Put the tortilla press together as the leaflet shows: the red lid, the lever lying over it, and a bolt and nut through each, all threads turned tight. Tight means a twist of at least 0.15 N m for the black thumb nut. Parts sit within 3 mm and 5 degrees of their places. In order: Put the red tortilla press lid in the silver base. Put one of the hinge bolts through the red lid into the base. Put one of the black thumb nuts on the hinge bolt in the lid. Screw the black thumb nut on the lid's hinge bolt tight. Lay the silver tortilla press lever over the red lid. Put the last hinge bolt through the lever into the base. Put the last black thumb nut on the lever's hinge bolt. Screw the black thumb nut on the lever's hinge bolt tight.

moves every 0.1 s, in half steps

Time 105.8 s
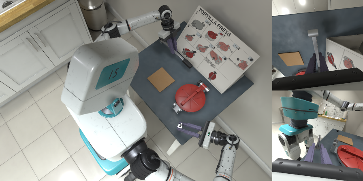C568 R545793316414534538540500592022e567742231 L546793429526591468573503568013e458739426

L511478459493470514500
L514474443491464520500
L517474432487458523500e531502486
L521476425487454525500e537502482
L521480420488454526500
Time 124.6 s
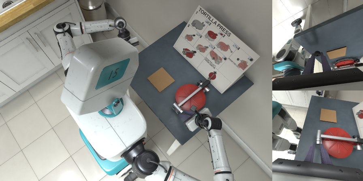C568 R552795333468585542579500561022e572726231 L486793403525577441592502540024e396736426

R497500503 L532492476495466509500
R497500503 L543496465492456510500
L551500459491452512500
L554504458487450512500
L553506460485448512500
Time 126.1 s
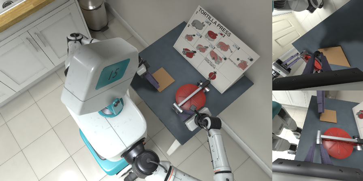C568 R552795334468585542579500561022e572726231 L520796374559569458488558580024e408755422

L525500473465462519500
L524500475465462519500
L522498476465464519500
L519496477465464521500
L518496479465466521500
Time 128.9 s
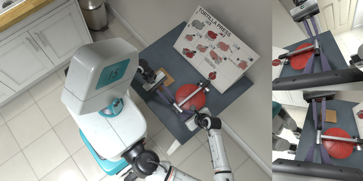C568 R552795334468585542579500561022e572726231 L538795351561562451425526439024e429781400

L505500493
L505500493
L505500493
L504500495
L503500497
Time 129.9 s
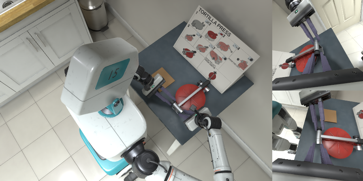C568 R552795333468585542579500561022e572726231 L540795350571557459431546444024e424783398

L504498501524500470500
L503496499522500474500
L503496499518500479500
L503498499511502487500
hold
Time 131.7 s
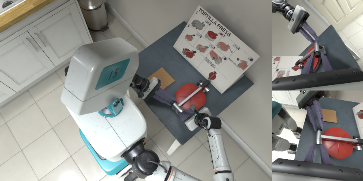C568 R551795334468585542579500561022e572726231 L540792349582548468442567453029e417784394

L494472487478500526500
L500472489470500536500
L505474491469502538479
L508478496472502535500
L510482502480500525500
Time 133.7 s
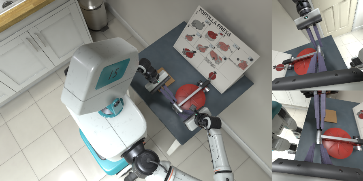C568 R552795334468585542579499561022e572726231 L540788346561561451425526439007e435782397

L468510476
L505476504
L536466528
L551494542e541482522
L532516529
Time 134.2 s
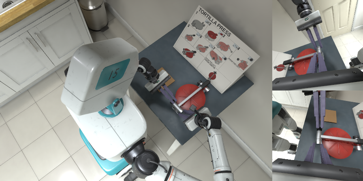C568 R551795334468585542579500561022e572726231 L541785347561562451425526440007e439781399

L489520494
L457518465
L444528454
L467510475
L504476506
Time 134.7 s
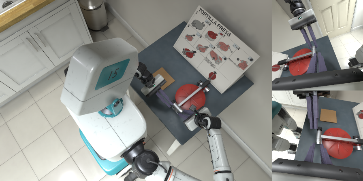C568 R551795334468585542579499561022e572726231 L536789343561562451425527439007e432783396

L536466530
L551494542
L533516527
L490518492
L457518465
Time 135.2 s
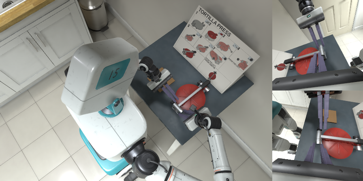C568 R552795334468585542579500562022e572726231 L543787349562562451425526439006e438782398

L444526454
L467510475
L504476506
L536466530
L551494542
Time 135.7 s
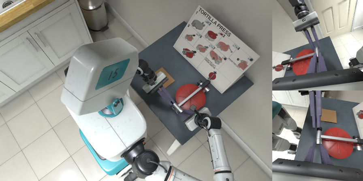C568 R552795334468585542579500561022e572726231 L539785346561562451425526439007e437782398

L533516527
L490520492
L457518465e459510491
L444526454
L457516465
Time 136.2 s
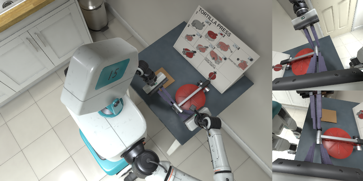C568 R552795334468585542579499561022e572726231 L537789344562562451425527439007e433783397

L478494484
L493482495
L498488499
hold
hold
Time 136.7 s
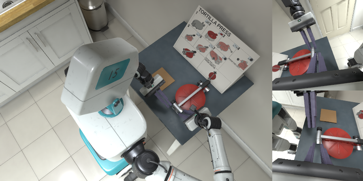C568 R552795334468585542579500561022e572726231 L534787342561562451425526439007e432783396

hold
L519488513
L536478528
L549494539
L547516541
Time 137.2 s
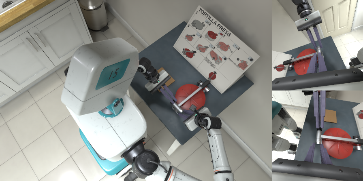C568 R552795334468585542579500561022e572726231 L542786348561563451425526440007e438782398

L511520510
L470518476
R499500502500500500500 L448520457
L452522461
L487494489
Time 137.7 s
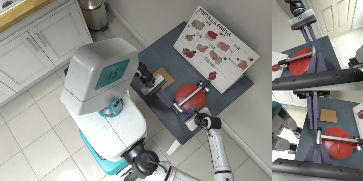C568 R552795334468585542579500562022e572726231 L536789343561562451425526439007e432784396

L521466518
L546476538
L547506541
L511518510
L470518476
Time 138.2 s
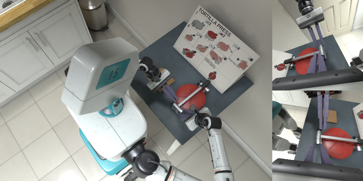C568 R552795334468585542579500562022e572726231 L543787348562562451425526439006e439782398

L449520458e454514487
L452522461e457510489
L485494488e496500500
L520466516499500502500e537490516
L546476538
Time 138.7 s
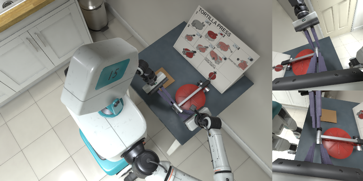C568 R552795334468585542579500562022e572726231 L540785346561562451425526439007e435783397

L547508541
L513520511
L470518476
L448520457
L451522461
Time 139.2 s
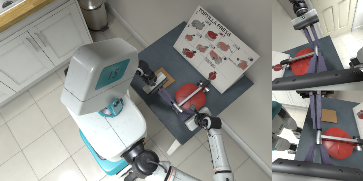C568 R552795334468585542579499562022e572726231 L537789344562562451425526439007e434783397

L483494487
L522466516
L546476538
L547506541
L513520511
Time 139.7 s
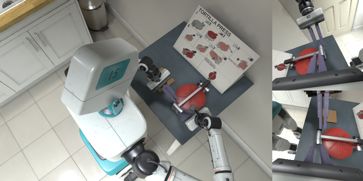C568 R552795334468585542579500562022e572726231 L544786349561562451425526439007e439782398

L472518477
L448520457
L451522461
L487492489
L522464516
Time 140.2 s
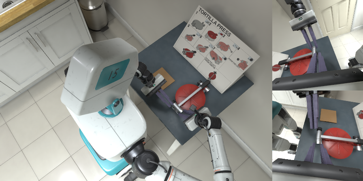C568 R552795334468585542579500562022e572726231 L536788343561562451425526439007e433784395

L546478538
L547508541e528486517
L511520510
L470518478
L448520457
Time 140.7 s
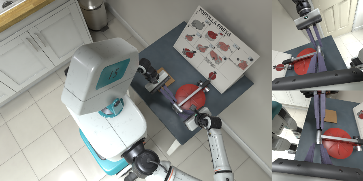C568 R552795334468585542579500562022e572726231 L541787347562561451425527439006e436782397

L452522461
L485494488
L522466516
L544474537
L545504540
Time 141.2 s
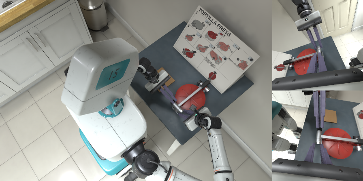C568 R552795334468585542579500562022e572726231 L542785348561562451425526439007e438782398

L511518510
L472518477
L451518459
L452518461
L486492491
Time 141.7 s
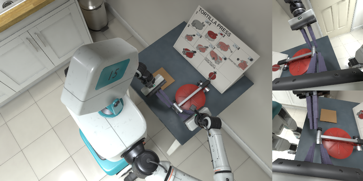C568 R552795334468585542579500562022e572726231 L536789343561562451425526439007e432784395

L523464519
L546478538e545482523
L548504539e528486517
L511518510e497500501
L472518477e468512488
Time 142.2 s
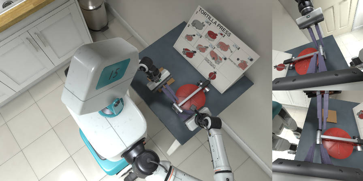C568 R552795334468585542579500562022e572726231 L543787349561562451425526439007e439782398

L451518461e453516483
L449520460e455514483
L468504476
L489484490
L498484499
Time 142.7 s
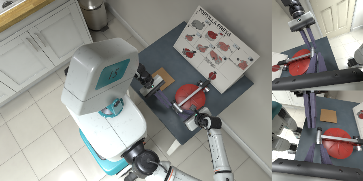C568 R552795334468585542579500562022e572726231 L534788341561562451425526439007e432784395

hold
hold
hold
L518488515
L538480531
L549494539
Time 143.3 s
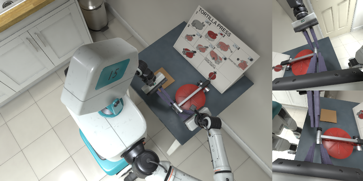C568 R552795334468585542579500562022e572726231 L538785345561562451425526439007e436783397

L548514539
L511520510
L472518479
L449520460
L451522461
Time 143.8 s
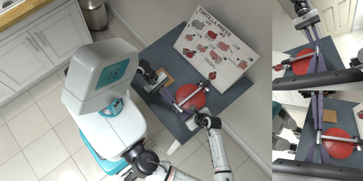C568 R552795334468585542579500562022e572726231 L538788345562562451425526439007e434784396

L487492489
L521464518
L546476538
L548504539
L511518510
